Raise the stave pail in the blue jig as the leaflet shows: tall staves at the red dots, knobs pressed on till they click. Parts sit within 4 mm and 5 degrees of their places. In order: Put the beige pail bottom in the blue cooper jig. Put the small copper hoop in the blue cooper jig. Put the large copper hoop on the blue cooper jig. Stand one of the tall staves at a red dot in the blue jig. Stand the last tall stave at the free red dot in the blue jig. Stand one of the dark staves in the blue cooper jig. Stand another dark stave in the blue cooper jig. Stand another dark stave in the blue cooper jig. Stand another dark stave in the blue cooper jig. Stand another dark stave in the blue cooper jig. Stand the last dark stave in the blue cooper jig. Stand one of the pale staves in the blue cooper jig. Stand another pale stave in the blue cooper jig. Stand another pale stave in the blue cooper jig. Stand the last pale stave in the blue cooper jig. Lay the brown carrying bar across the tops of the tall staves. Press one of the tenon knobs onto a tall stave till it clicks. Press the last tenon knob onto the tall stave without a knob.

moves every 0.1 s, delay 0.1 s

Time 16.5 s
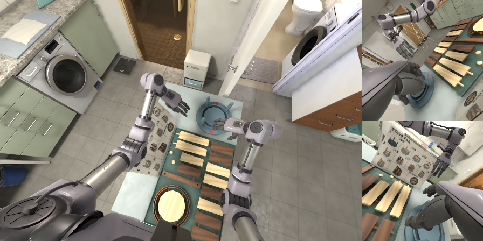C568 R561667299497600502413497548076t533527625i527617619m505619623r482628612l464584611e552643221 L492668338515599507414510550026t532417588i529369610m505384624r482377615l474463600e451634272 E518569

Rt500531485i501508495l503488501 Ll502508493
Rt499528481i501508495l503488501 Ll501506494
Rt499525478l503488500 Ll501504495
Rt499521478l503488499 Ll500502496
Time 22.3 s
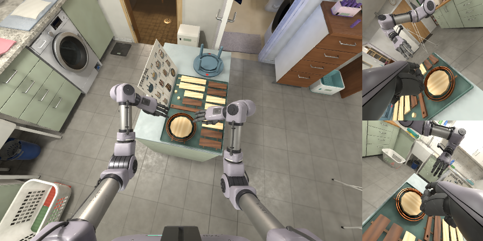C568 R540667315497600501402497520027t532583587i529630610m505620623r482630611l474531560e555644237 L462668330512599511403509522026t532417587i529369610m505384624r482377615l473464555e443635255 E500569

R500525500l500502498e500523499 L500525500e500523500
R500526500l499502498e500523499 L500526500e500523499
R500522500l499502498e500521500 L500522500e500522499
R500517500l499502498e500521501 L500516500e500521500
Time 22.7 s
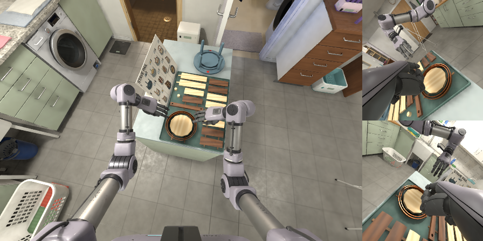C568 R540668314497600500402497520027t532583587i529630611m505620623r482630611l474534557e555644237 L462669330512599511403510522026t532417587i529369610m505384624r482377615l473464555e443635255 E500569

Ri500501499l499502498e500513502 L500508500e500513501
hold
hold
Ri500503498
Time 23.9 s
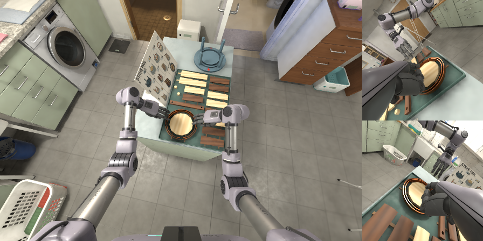C568 R539686315496600499402496520027t532583587i529630610m505620623r482630611l473536554e555644235 L462687332512599506403511521026t532417587i529369610m505384624r482377615l473464555e443631259 E500569

R500515499501501499500 L499514499
hold
hold
Ri500501499 L500500500
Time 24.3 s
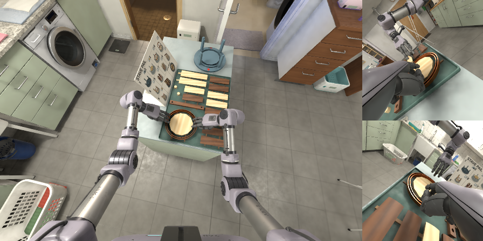C568 R539691315497600500402497521027t533583588i529630611m505620623r482630611l473536554e555644234 L462692331512599506403510521026t532417587i529369610m505384624r482377615l473464555e444631260 E500569

R501501500 L500502500
R501508501 L500508500
R501515501i500503498 L500514501
R500517501 L500516500
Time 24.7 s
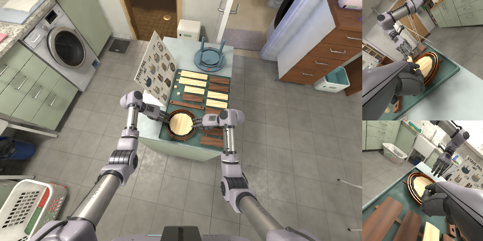C568 R540694315497600499402497521026t533583588i528628612m505620623r482630611l473536554e555644235 L462695331512599506403510521026t532417587i529369610m505384624r482377615l473464555e444630261 E500569

R500515500501499500500i500502498 L500515500501500500500
R500514500t500500499i500499500 L500515500
R500514500 L500514500
R500512500 L500511500
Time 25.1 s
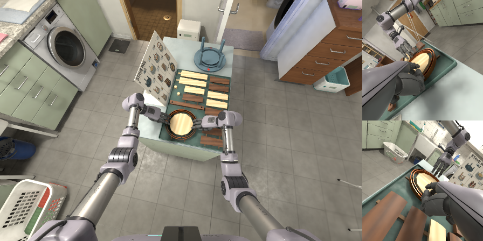C568 R540700315497600500402497520027t532583588i529630610m505620623r482630611l473536554e555644235 L462701331512599507403510521026t532417587i529369610m505384624r482377615l473464555e444629263 E500569

R500510500 L500510500
R500507500t500500501i500500501 L500508500
R500505500 L500505500
R498503501 L501502500
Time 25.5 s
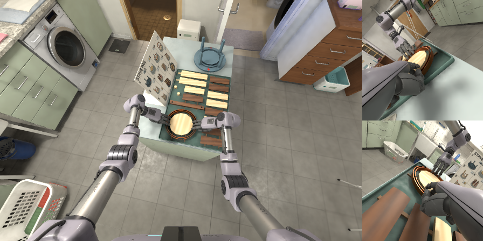C568 R540704315497600500402497520027t533583588i529630610m505620623r482630611l473536554e555644236 L462705331512599507403510521026t532417587i529369610m505384624r482377615l473464555e444627265 E500569

R497501500 L503501499
R495500501i500502498r500499500 L505500499
R495501500i501505496m500501499r500501498 L505501499r500500499
R496501500m500503498 L504501499m500498499
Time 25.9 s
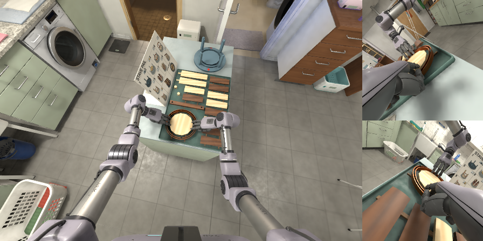C568 R538704316496600500402496520025t533583588i529630611m505617624r482630611l473536554e554644236 L463705331512599507403510521025t532417587i529369610m505386625r482377615l473464555e445627264 E500569

R496501500i500502498m500508496r500501499 L503501499m500494498r500500499
Ri500499501m500512495r500499501 Lm500491496
Rt500500499m500514494 Lm500487495
Lm500486495r500500501
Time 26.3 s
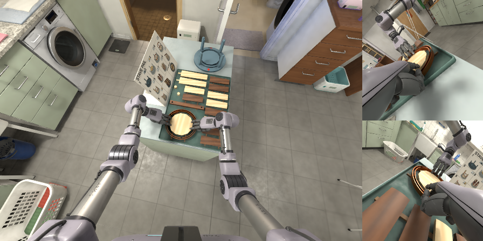C568 R538704316496600500402496520025t533583588i529631610m505616624r481630610l473536554e554644236 L464705331512599507403510521024t532417587i529369610m505387625r482377614l473464555e444627264 E500569

Ri500499500m500514494 Lm500486495
R497499500m500514494 L504499499m500486494
R497495500r500499501 L504495499m500486494r500502502
R497488500m500514494 L504488499
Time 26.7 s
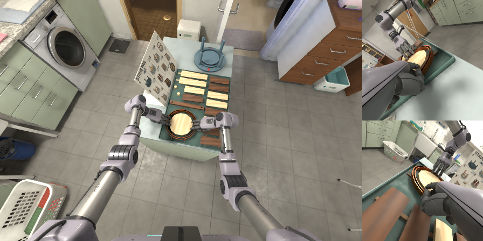C568 R538704316497600500402497520025t532583587i529630610m505616624r481630610l473536554e554644236 L463705331511599507403510521025t532417587i529369610m505386624r482376615l473464555e445628263 E500569

R496474501500500500500i500498502 L504474500r500503502
R496461503i499495504m500514494 L504462500i500496496r500503501
R497455509500498501500 L504456503500499499500i501495495r500501499
R498456517500497501500i499495504 L504457507499497499500i500497497r500499498
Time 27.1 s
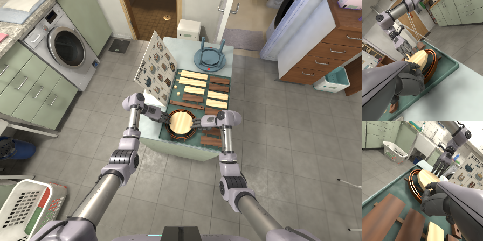C568 R538693316497600500402497520024t532583587i529629611m505616624r482629611l473536554e554643236 L463693331511599507403509521025t532417587i529368609m505386624r482377615l473464555e444632259 E500569

R498458528500495500500i499495504 L504459513499495500500i500498498
R499460536500493500500i500498502 L503461518500493500500i500499499
R499461540500491501500i500502498 L504462519500492499500r500500501
R499463538500492501500i501505496m500514494 L504464518500493499500r500501502
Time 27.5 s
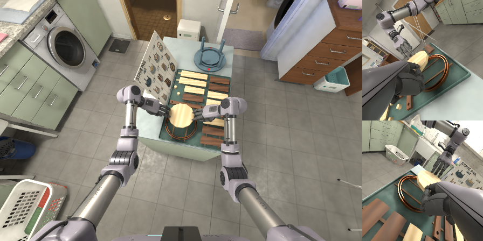C568 R539676328497600500401497513023t532583587i528626614m505616624r482629611l473536554e555636252 L463677337510599508401509512025t532417587i529369609m505386624r482376614l473464555e444630261 E500569

R498473527500494500500 L504475513499496499500r500504504
R497484516500496500500 L504485507499497499500
R497493507i501505496 L503493502r500504502
Ri501505496 L503497500500500500500
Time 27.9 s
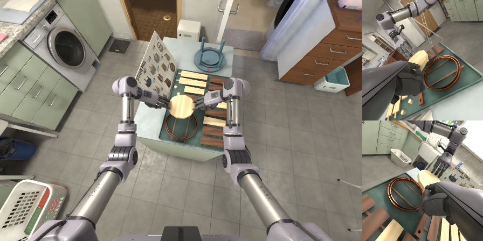C568 R540667337497600499400498505024t532583587i528629612m505616624r482629611l473536554e555629262 L464668341510599508401510505024t532417587i529369610m505386624r482378617l473464555e444628263 E500569

Ri501505496 Lr500498497
Ri500501499m500514494 Lr499495496
Ri500498502 Lr499495495
Ri500497503 Li500498499r500498499
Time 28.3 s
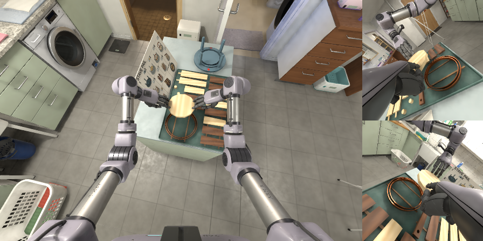C568 R540666338498600500400498505026t532583587i529633608m505616624r482629611l473536554e555629262 L464668341510599508401510505025t532417587i529369609m505386624r482376614l473464555e444628264 E500569

Lr500501501 B502500500
Li500500499r500502502 B507498499
R496499501i500501499 Li500501501r500502502 B514496498
B522494497
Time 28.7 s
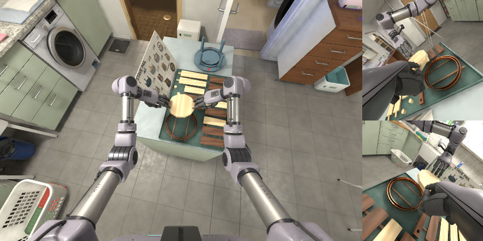C568 R540667338497600499400497505025t532583587i529629611m505616624r482629611l473536554e556629263 L463668341510599508401510505025t532417587i529368609m505386624r482376614l473464555e444628265 E500569

L504498502 B530492496
Ri500504497 B538490496
Ri501505496 B544488495
B549486494
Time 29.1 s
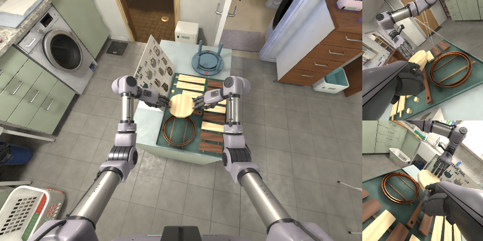C568 R540667338498600500400498505025t532583587i529631610m505616624r482629611l473536554e556629264 L463667341510599508401510505025t532417587i529368609m505386624r482377615l473464555e445628266 E500569

Ri500500499 B554485493
Ri500498502 B559484493
Ri500497502 B564483492
B567481492
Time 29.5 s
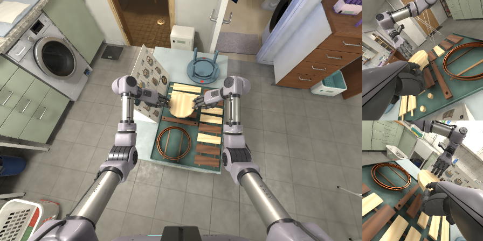C568 R540667338497600499400498505026t532583587i529632609m505616624r482629611l473536554e557629265 L463668341510599508401510505025t532417587i529368609m505386624r482377615l473464555e445628267 E500569

B569481491
B570481491
B571480491
B570480492
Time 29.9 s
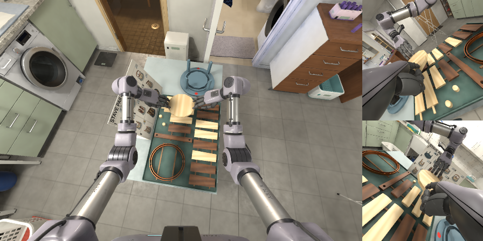C568 R540667338498600500400498505025t532583587i529630610m505616624r482629611l473536554e557629265 L463667342510599508401510505025t532417587i529368609m505386624r482377615l473464555e445628267 E500569

B570481491
B568482491
B565482492
B563482493
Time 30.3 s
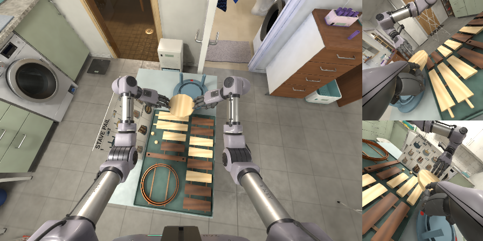C568 R540667338497600500400497505025t532583587i529630610m505616624r482629611l473536554e557629265 L463667341510599508401510505025t532417587i529368609m505386624r482377615l473464555e445628267 E500569

B557484493
B553486493
B547487494
B541489495
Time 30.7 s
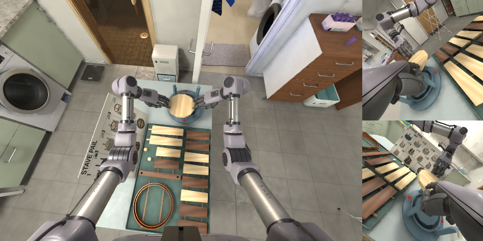C568 R540666338498600500400498505025t532583587i529630610m505616624r482629611l473536554e556629264 L463667342510599508401510505025t532417587i529368609m505386624r482377615l473464555e445628266 E500569

B534491496
B527493497
B519495498
B511497498
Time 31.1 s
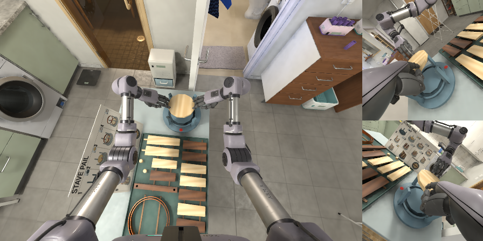C568 R540666338498600500400498505025t532583587i529630610m505616624r482629611l473536554e556629262 L463667342510599508401510505025t532417587i529368609m505386624r482377615l473464555e444628264 E500569

hold
hold
hold
hold
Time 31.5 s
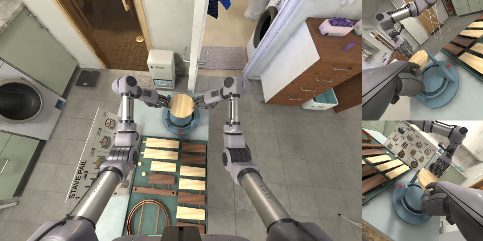C568 R540667338498600500400498505025t532583587i529630610m505616624r482629611l473536554e555629262 L463667341510599508401510505025t532417587i529368609m505386624r482377615l473464555e444628264 E500569

hold
hold
R496501499502500501500 L503502500502501499500
R495505499504500500500 L502507500504501499500
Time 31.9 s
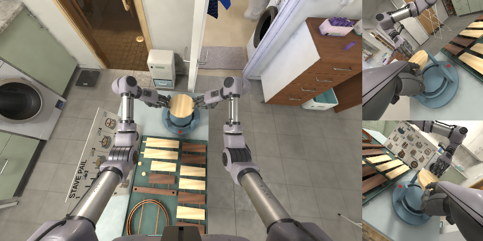C568 R540667338498600500400498505025t532583587i529630610m505616624r482629611l473536554e555630261 L463667342510599508401510505025t532417587i529368609m505386624r482377615l473464555e444628263 E500569

R494514498504500500500 L501516499505500499500
R493523499505500500500 L501526499505501498500
R494531499 L502533500
R495534499 L503535500
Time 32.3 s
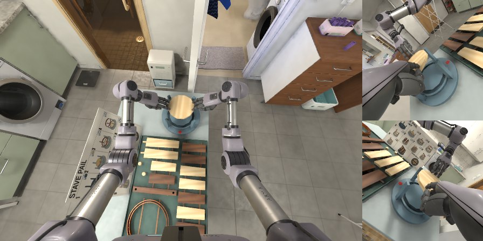C568 R539674338498600506400498506025t532583587i529630610m505616624r482629611l473536554e554632258 L463676342512598515401511507025t532417587i529368609m505386624r482377615l473464555e443630261 E500569

R496536500 L504535501501500500500
R496536500 L504535500
R496533500 L504533500
R496530501 L504530500
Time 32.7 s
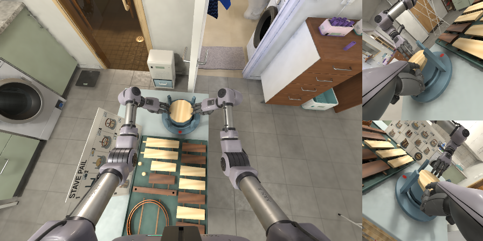C568 R539689337498600506400498506025t532583587i529630610m505616624r482629611l473536554e554632258 L463691342512598515401511506025t532417587i529368609m505386624r482377615l473464555e443629263 E500569

R496521501 L504521501
R496512500 L505512500
L504504500
hold
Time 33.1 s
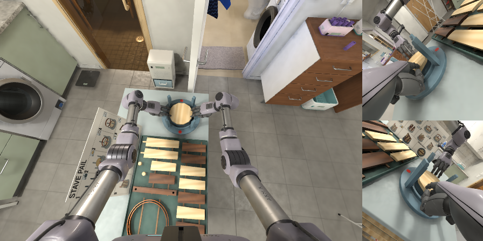C568 R539697337498600506400498506025t532583587i529630610m505616624r482629611l473536554e555631259 L463698342512598515401511506025t532417587i529368609m505386624r482377615l473464555e443627265 E500569

L504500500
hold
R496500501500499500500
R496501501 L505501500
R496502501 L505503499499500499500
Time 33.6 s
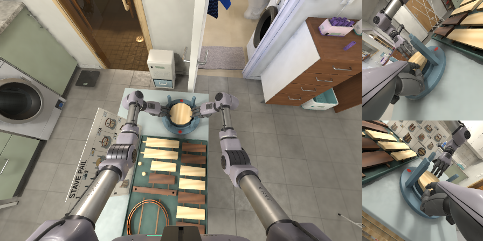C568 R539697337499600506400499506025t532583587i529630610m505616624r482629611l473536554e554631260 L463699342512598515401511507025t532417587i529368609m505386624r482377615l473464555e443627265 E500569

R496504500500499501500 L505504499
R495504500 L504504499
R495503500 L504503500
R495502500 L504502500
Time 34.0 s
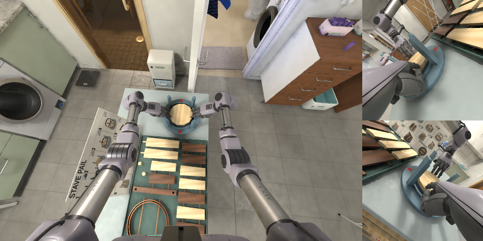C568 R539699338499600506400499505025t532583587i529630610m505616624r482629611l473536554e554630260 L463701341512598515401511506025t532417587i529368609m505386624r482377615l473464555e443626266 E500569

hold
hold
R499500500 L501500500
R502500500 L498499500
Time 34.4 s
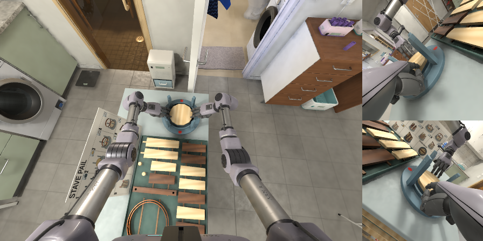C568 R539699338498600506400498505025t532583587i529630610m505616624r482629611l473536554e555630260 L463701342513598515401512506025t532417587i529368609m505386624r482377615l473464555e443625266 E500569

R504498500m500514494 L496498500i500500499
R504496500m500512494 L496497501i500497497m500489496
R503496500i500498502m500509496 L497497501i501495496m500493498
R502496500i499496504m500503499 L498495501i501495496m500498501
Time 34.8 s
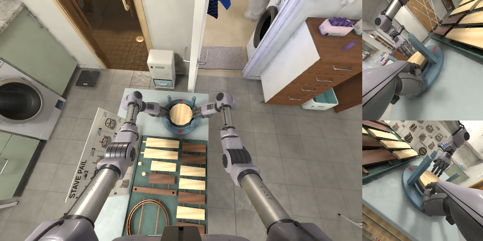C568 R541698337498600506400498505030t532583587i529630610m505626620r482629611l473536554e556630260 L461700342512598515401512506029t532417587i529369609m505378621r482377615l473464555e442625267 E500569

R501489500i500500501m500496503 L499489500m500505503
R500480500m500489505 L499480500i500503502m500511504
R500465499t500500501 L499465500m500508502
R500452500t500500502 L499452500i500501501m500502500
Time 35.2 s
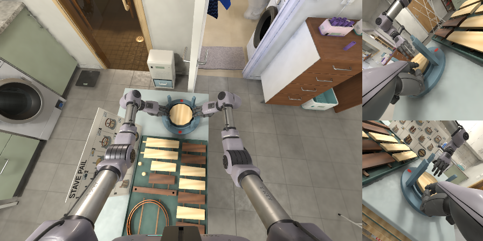C568 R542692337498600506400498505026t532583587i529629611m505620623r482629611l473536554e556632258 L460694342512598515401512506026t532417587i529368609m505385625r482377615l473464555e441629263 E500569

R500443500t500500502i500501499 L500443500m500498499
R500445500 L500445500m500498499
R500460500 L499460500i500500499
R500476500t500500498 L499476501i500501501
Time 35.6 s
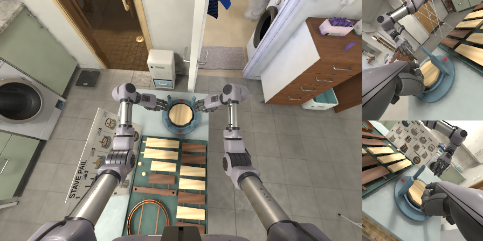C568 R542670337498600507400498505025t533583589i529630610m505617624r482629611l473536554e556632258 L460672342512598515401511506026t532417587i529367608m505384624r482377615l473464555e441630260 E500569

R500489500 L500489500
L500497500500500500500
L500500500
hold
